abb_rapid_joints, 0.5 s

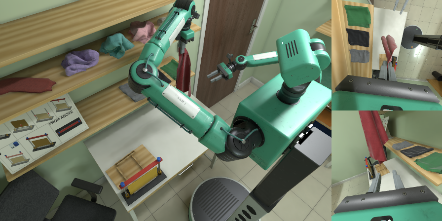R joints 59 68 -81 116 145 -22 -80, 528 -167 491, 29 91 -31, 95 -31 -1, 34. L joints 115 22 -87 87 112 -104 -26, 569 58 776, 1 1 -100, -100 6 -1, 2. Torso joints 930. Base. Camera -85 673 1405, 50 -39 -77, -63 -78 -1
T_ROB_R: MoveAbsJ [58.9,68.3,-81.3,116.3,145.2,-22.2,-80.3], vmax, fine, tool0;
T_ROB_R: g_MoveTo 33.8;
T_ROB_L: MoveAbsJ [115.1,22.3,-86.6,87.1,112.4,-103.6,-25.6], vmax, fine, tool0;
T_ROB_L: g_MoveTo 1.9;
Set_torso [930.2];
Set_base [0.0,0.0,0.0];

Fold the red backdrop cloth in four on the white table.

T_ROB_L: MoveAbsJ [115.1,22.3,-86.6,87.1,112.4,-103.6,-25.5], vmax, fine, tool0;
T_ROB_L: g_MoveTo 0.0;
